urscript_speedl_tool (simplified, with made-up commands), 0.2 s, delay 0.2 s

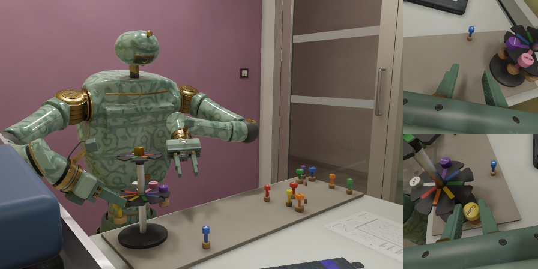R -205 295 772, 66 59 47, 59 0 -81, 26. L -48 302 1020, 17 60 -78, -98 0 -21, 41. Base. Camera 458, 0 18 98, 100 1 0

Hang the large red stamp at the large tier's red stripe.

right: speedl(in_tool([0.000, 0.000, 0.000, 0.00, 0.00, 0.00]), a=5)
right: rq_move(200)
left: speedl(in_tool([-0.045, -0.243, -0.006, 0.14, 0.01, -0.12]), a=5)
left: rq_move(161)
set_base([0.000, 0.000, 0.00])
